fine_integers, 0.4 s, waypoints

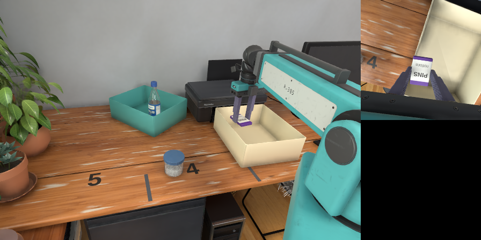R 386 -436 170, 0 0 -100, -59 -80 0, 54. Camera 196 428 622, 43 -76 -49, -86 -51 3
38611,-43636,17033,-29838,9813,-55,5405

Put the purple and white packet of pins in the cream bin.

31174,-48174,12755,-28986,12087,-3,5195
